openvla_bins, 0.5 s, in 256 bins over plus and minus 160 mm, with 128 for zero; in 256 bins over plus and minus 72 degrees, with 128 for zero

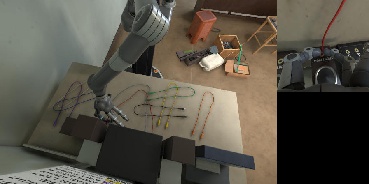R -199 189 820, 6 87 50, 96 9 -27, 4, tips 0 -17 158, 30 125 156, 0 10 161, -30 122 159. Base. Camera 863, 0 -43 -90

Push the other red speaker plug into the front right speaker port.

127 131 127 128 128 128 0 128 128 128 128 128 128 128 128 128 128 128 128 128 128 128
